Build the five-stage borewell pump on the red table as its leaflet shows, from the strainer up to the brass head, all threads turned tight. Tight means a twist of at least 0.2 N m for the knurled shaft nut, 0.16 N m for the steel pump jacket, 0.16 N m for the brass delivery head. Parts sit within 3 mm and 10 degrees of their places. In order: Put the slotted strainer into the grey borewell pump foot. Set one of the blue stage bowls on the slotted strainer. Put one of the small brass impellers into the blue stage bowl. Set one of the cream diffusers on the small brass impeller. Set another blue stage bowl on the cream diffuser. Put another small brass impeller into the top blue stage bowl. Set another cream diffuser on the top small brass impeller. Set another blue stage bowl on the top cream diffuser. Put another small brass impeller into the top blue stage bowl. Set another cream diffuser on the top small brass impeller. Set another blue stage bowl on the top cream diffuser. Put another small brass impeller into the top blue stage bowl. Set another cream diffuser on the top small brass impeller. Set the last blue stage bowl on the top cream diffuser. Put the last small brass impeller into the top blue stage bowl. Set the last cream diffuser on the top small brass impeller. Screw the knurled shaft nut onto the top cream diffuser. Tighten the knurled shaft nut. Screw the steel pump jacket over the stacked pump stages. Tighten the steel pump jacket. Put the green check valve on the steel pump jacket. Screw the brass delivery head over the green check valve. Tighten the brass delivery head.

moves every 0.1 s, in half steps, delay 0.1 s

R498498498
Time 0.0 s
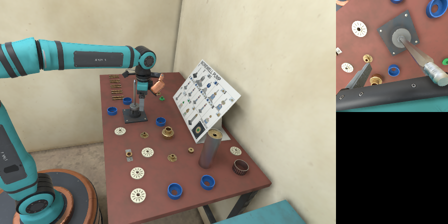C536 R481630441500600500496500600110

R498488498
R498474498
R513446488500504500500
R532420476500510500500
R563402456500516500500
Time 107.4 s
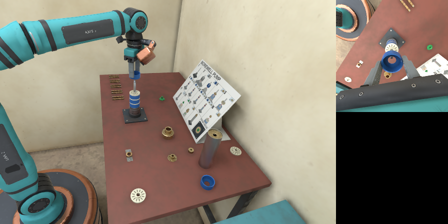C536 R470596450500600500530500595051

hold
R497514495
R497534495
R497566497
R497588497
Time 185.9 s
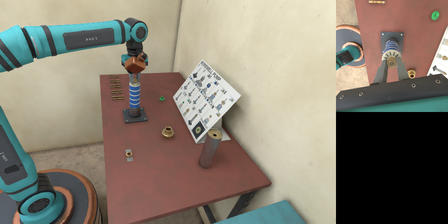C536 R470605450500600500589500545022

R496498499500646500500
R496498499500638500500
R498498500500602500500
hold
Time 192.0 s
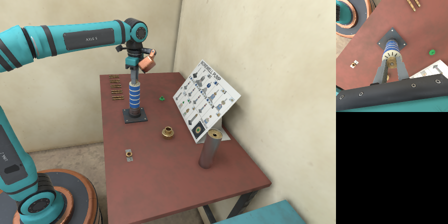C536 R470605450500600500531500595022

R496498499500646500500
R496498499500646500500
R496498499500646500500
R496498499500646500500
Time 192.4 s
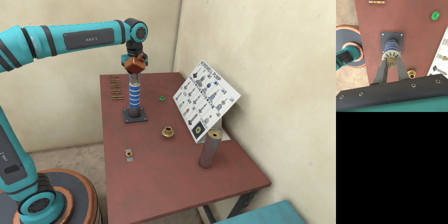C536 R470605450500600500589500545022

R496498499500646500500
R496498499500638500500
R496498499500602500500
hold
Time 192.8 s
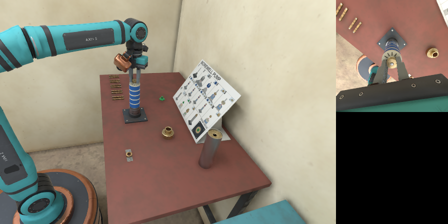C536 R470605450500600500595500469022

R498498500500524500500
hold
hold
hold
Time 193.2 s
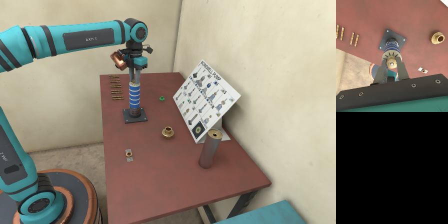C536 R470605450500600500584500446022

R498498500500500500512
hold
hold
R497498497
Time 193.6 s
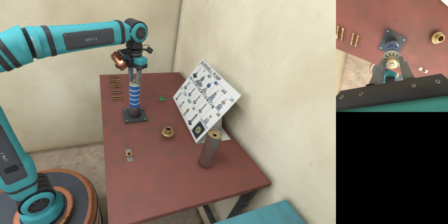C536 R470605450500600500584500446034

R497498497500492500500
R497498497500452500500
R498498498500408500500
R498498498500372500500
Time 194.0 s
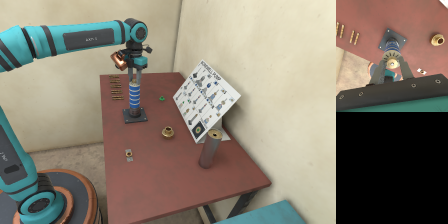C536 R470606450500600500589500455034

R498496498500354500500
R498496498500348498500
R498496498500346498500
R498498498500346498500
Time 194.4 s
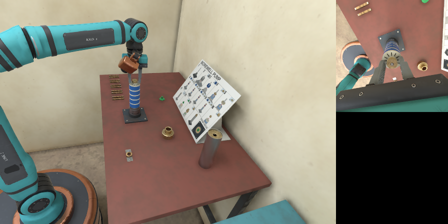C536 R470605450500600500596500530034

R497498497500346500500
R497498497500346500500
R497498497500346500500
R498498498500346500500
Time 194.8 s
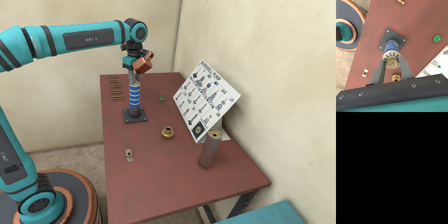C536 R470606450500600500543500590034

R498498500500346500500
R498498500500346500500
R498496500502346500500
R498496498502346500500
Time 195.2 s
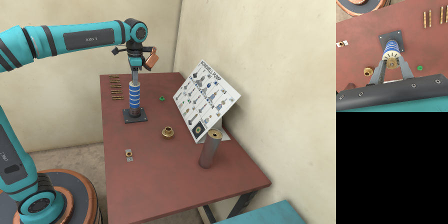C536 R470606450500600499462501592034

R498496498502346500500
R498498498500346500500
R497498497500346500500
R497498497500356500500
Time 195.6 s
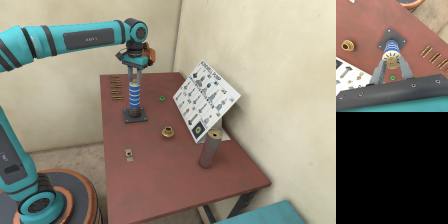C536 R470605450500600500406500534034

R498498498502396500500
R498498498502440500481
hold
hold
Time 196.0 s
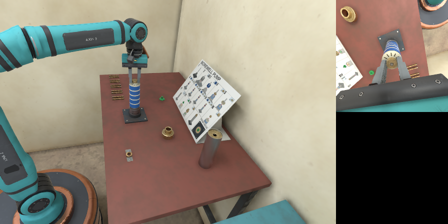C536 R470606450500600500402500480023

hold
hold
hold
R497498497500544500504
R497498497500588500500
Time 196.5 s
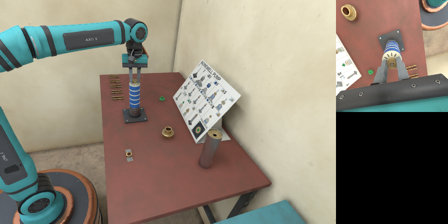C536 R470606450500600500402500479022

R497498497500626500500
R497498497500640500500
R497498497500646500500
R497498497500646500500
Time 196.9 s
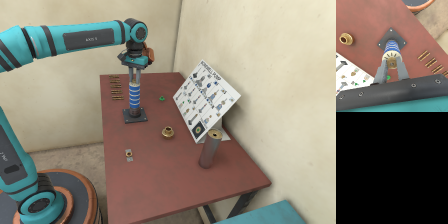C536 R470606450500600500408500540022

R497498497500648500500
R497498497500646500500
R497498497500648500500
R497498497500646500500
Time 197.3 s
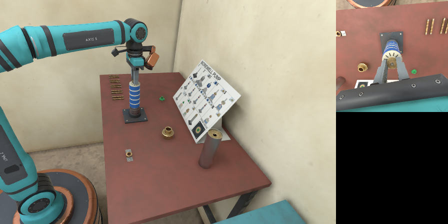C536 R470606450500600500454500589022

R497498497500648500500
R497498497500646500500
R497498497500648500500
R497498497500646500500
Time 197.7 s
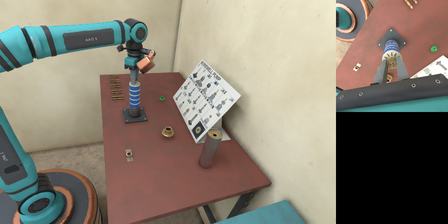C536 R470606450500600500540500592022

R497498497500648500500
R497498497500646500500
R496498499500648500500
R496498499500646500500
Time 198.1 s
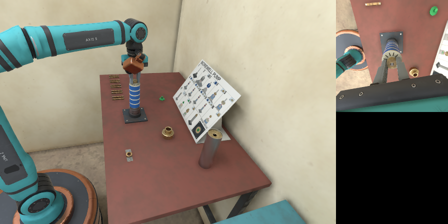C536 R470606450500600500593500537022

R496498499500648500500
R497498497500640500500
R497498497500604500500
hold
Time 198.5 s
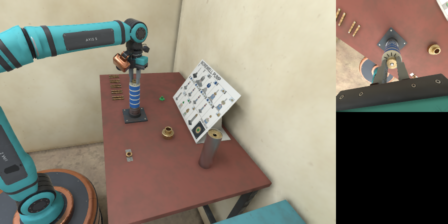C536 R470606450500600500592500462022

R497498497500526500500
hold
hold
hold
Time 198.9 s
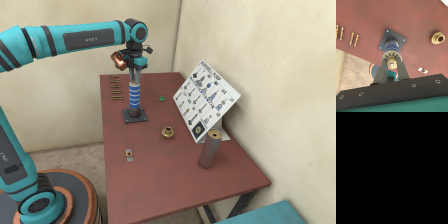C536 R470606450500600500584500446022

R498498498
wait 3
R498498498500500500512
hold
hold
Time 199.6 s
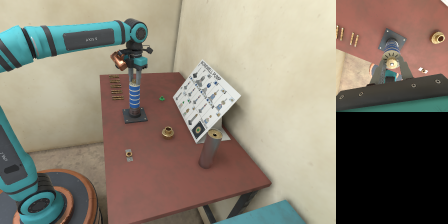C536 R470606450500600500584500446034

hold
R497496497500496500500
R496496499500462500500
R496496499500418500500
R498498500500378500500
